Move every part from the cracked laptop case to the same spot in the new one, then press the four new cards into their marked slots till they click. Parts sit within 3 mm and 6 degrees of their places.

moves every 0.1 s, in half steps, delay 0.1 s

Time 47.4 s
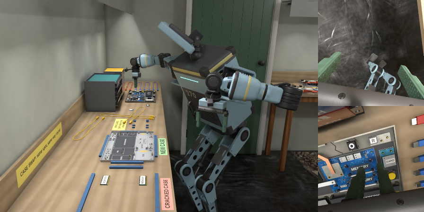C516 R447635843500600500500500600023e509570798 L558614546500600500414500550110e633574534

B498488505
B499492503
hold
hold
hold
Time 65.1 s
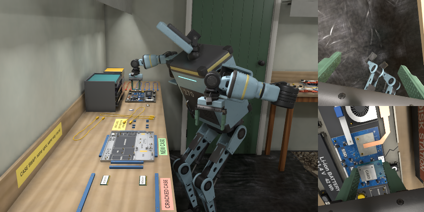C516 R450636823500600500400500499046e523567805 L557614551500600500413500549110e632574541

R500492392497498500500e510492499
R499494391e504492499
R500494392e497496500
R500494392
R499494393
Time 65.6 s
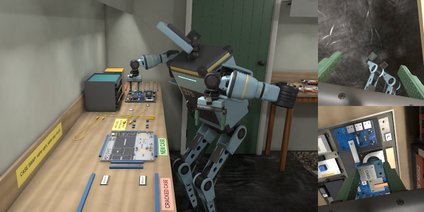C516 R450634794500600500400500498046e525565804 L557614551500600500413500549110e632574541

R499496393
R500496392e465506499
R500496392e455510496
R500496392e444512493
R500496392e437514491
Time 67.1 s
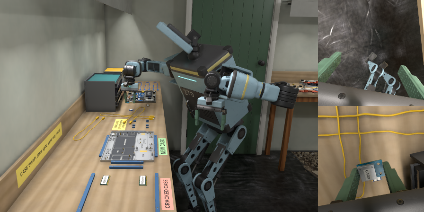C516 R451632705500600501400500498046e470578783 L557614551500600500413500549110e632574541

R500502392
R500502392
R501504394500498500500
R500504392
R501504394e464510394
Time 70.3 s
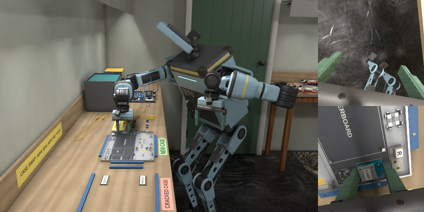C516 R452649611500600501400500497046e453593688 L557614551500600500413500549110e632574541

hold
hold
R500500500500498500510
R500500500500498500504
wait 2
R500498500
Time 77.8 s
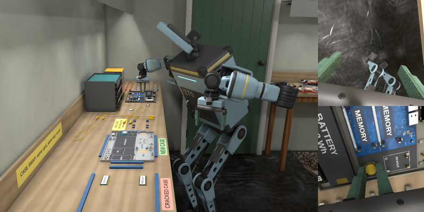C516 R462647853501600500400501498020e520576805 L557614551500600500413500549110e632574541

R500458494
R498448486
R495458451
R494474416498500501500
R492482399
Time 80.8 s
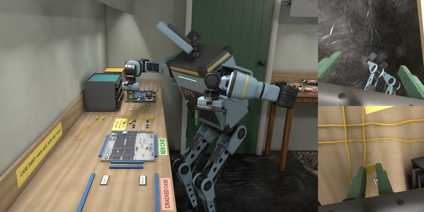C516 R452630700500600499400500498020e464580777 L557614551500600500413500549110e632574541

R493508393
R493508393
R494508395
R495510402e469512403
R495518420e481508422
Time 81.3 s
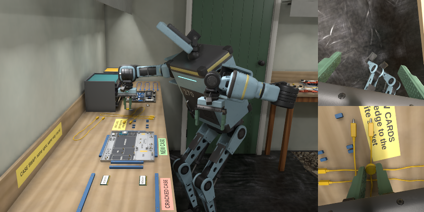C516 R450632671500600500400500498020e448588748 L557614551500600500413500549110e632574541

R496524440
R497526469
R498522488
R499512498
hold
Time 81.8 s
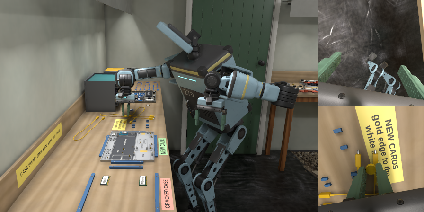C516 R450638657500600499400500498020e446590734 L557614551500600500413500549110e632574541

hold
B499501500
B493504499
B483508498
B478511498
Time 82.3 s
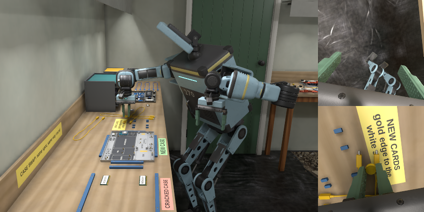C516 R451639658500600499400500498020e447591735 L559614551500600500413500549110e633574541

R507496502 B484508499
hold
hold
hold
hold
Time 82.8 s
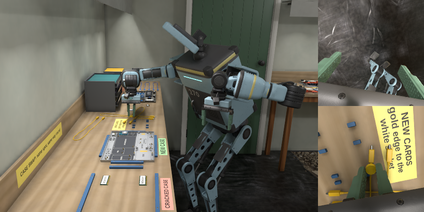C516 R457639659500600499400500498020e454591736 L564614552500600500413500549110e640574541

hold
hold
hold
hold
hold
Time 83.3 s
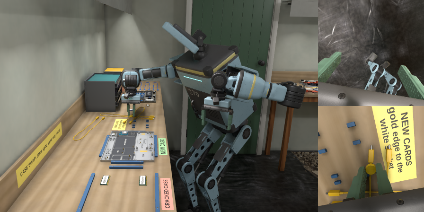C516 R458638659500600499400500498020e454591736 L565614552500600500413500549110e640574541

R504498486
R504494468
R506490445
R511488427
R513486413500498500500
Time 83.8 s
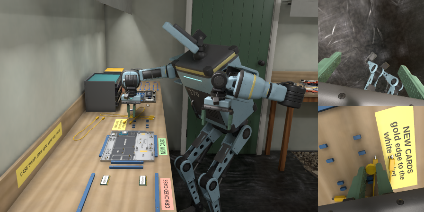C516 R459637650500600499400500498020e453591729 L565614552500600500413500549110e640574541

R513488407
R513492405
R513496405501500502500e515486403
R513498407501498502500
R514502415
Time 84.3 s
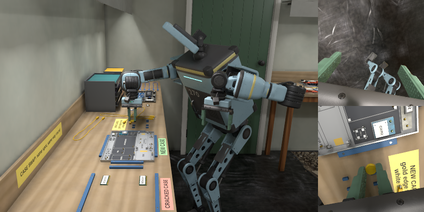C516 R463634624500600501400500497020e455589703 L565614552500600500413500549110e640574541

R511514433
R506524455
R502524477
R500518494
R500510500
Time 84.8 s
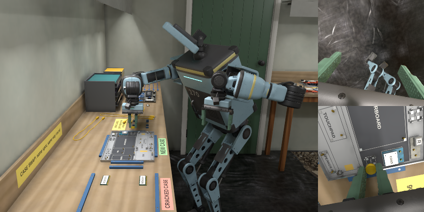C516 R465639611500600501400500496020e461590688 L565614552500600500413500549110e640574541

hold
hold
R501510502
R501520502502500499500
R500522500
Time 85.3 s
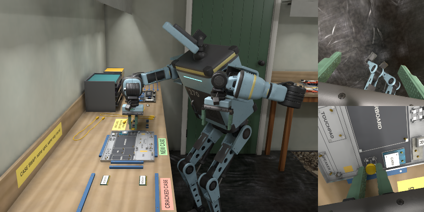C516 R465641611500600500400500496020e461591688 L565614552500600500413500549110e640574541

R500518500
R500514500
R500512500
R500512500
R500512500
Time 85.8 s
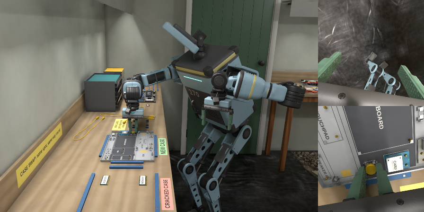C516 R465646611500600501400500496020e462594688 L565614552500600500413500549110e640574541

hold
hold
hold
R500500500500500500510
R500500500500500500507
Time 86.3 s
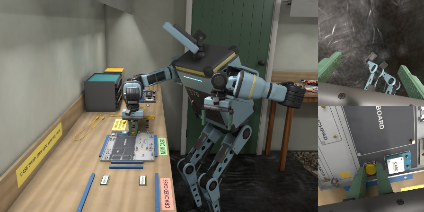C516 R465647611500600501400500496020e462594688 L565614552500600500413500549110e640574541

hold
hold
R500494500
R500482500
R500466503
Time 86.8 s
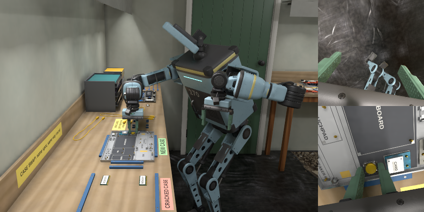C516 R465646611500600501400500496027e462594688 L565614552500600500413500549110e640574541

R501454510
R504454533500506500500e482476531
R509470569500514500500
R509484597500520500516
R510490607500522500500
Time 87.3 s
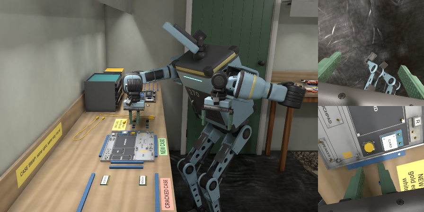C516 R466636622500600501400500503027e458590695 L565614552500600500413500549110e640574541

R508490608502522499500
R507490607502520499500
R504492607502520499500e493494603
R501494609502520499500
R498492609500520500500
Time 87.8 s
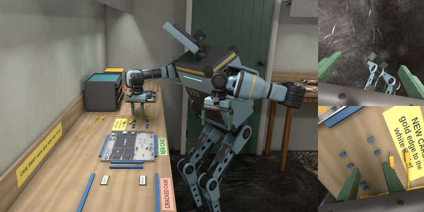C516 R468633651500600501403500523043e453591723 L565614552500600500413500549110e640574541

R497492608500520500500
R494494607502520499500
R493494609502522499500
R491494607502520499500
R490494606500520500500
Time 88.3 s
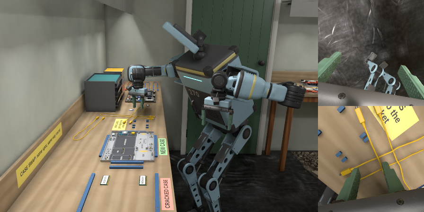C516 R466631681500600500409500542043e459588754 L565614552500600500413500549110e640574541

R491496607500520500500
R490496608500520500500
R490496608502520499500
R491496607502520499500
R491496607500520500500
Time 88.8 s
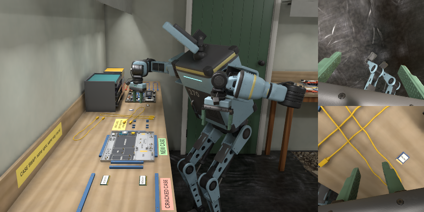C516 R464630711500600500419500558043e478579783 L565614552500600500413500549110e640574541

R491498607500520500500e600456565
R491498610501520502500e601464553
R493498609500522500500e599466542
R494500607502520499500
R497500608502520499500
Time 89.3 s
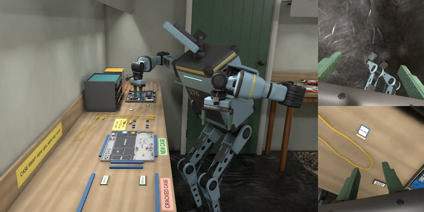C516 R462630740501600500432501573043e506567800 L565614552500600500413500549110e640573541

R500500608501520502500
R503502608501520502500e578482512
R504502607500520500500e566492507
R506502608500520500500
R510502607500522500500
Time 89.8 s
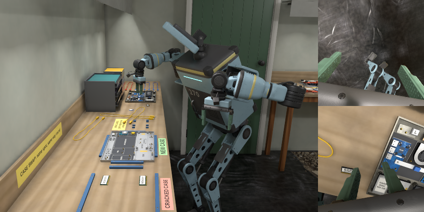C516 R462630770500600499447501585043e527561805 L565614552500600500413500549110e640574541

R514502606502522499500
R517502606503520500500e544500499
R520504607501520502500
R524506605500520500500
R530506603500520500500
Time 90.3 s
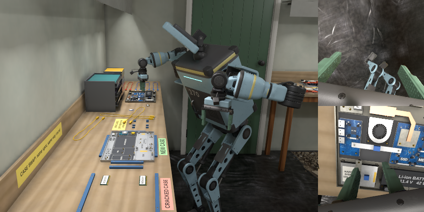C516 R466631799500600499465501594043e541560804 L565614552500600500413500549110e640574541

R533504601502520499500
R538504599502520499500e523508499
R541506597500520500500
R546508597501520502500
R549508595503518500500
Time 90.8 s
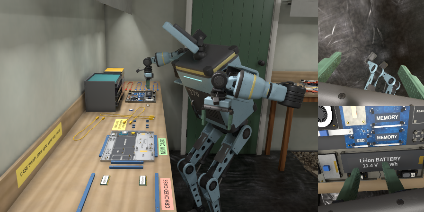C516 R476633827500600499483501599043e547561804 L565614552500600500413500549110e640574541

R552508592502518499500
R548512578500516500500
R537520558500512500500
R522524539502508499500
R509524516
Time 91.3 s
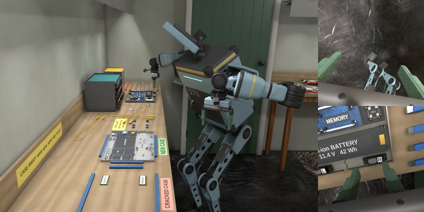C516 R488637847500600499498501600043e549564804 L565614552500600500413500549110e640574541

R501518504
hold
hold
hold
R496512498
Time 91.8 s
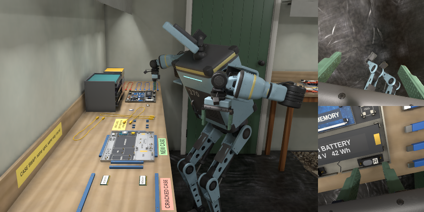C516 R489640849501600499498501600043e549566805 L565614552500600500413500549110e640574541

R493522498
R494524500
R497522500
R500520500
R500516500
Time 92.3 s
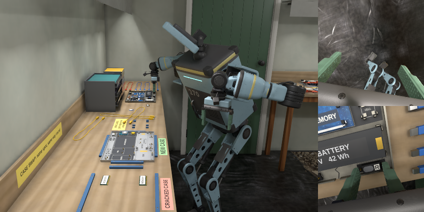C516 R487645848501600499498501600043e547568805 L565614552500600500413500549110e640574541

hold
hold
R500500500500500500489
hold
hold
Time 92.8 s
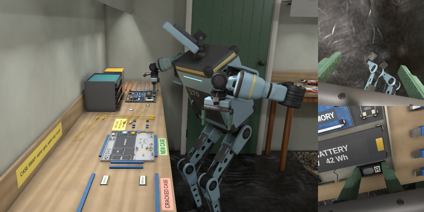C516 R488646848501600499498501600036e547569805 L565614552500600500413500549110e640574541

R500500500
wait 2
R500488500
R500474500
R498458494
R494450481e510480497
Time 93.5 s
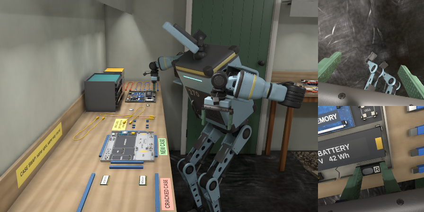C516 R487643848501600499498501600035e547568805 L565614552500600500413500549110e640574541

R484462448
R473480416
R467488399
R467490397
R469492395
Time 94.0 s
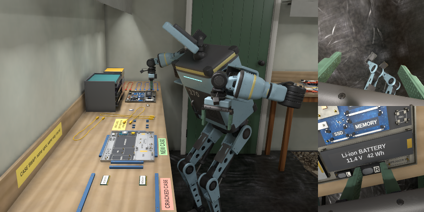C516 R481635829501600500498500600035e551561803 L565614552500600500413500549110e640574541

R470492397e494490500
R471490396e490494501
R473492394
R476494395
R477494393498498501500
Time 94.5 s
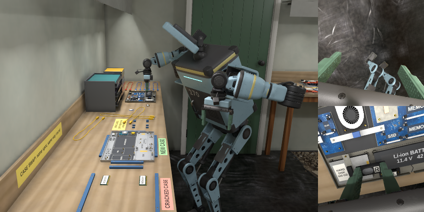C516 R474632800501600500498500600035e548557803 L565614552500600500413500549110e640574541

R480492393e467500504
R482494392e457506505
R482494392e450506506
R484496392e440506504
R487496393e430512502
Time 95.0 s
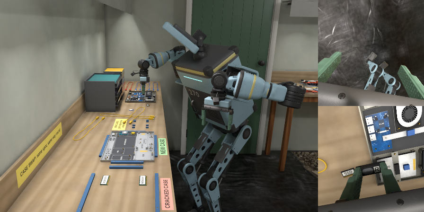C516 R469631771500600500497500600035e537557804 L565614552500600500413500549110e640574541

R489496391e422518498
R490496390e414526495
R493498390
R494498392
R497498392
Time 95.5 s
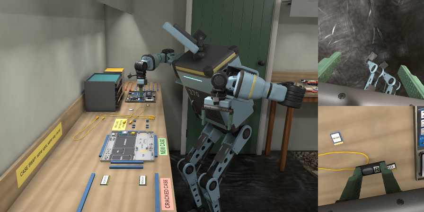C516 R467630741500600501497499600035e515562803 L565614552500600500413500549110e640574541

R500498389
R502500391
R503500392
R504500391
R509502390e402554407
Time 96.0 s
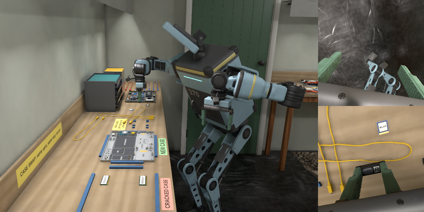C516 R467629711500600501497499600035e484576789 L565614552500600500413500549110e640574541

R512502390e413544401
R512502390
R513502392
R516504392
R518504392
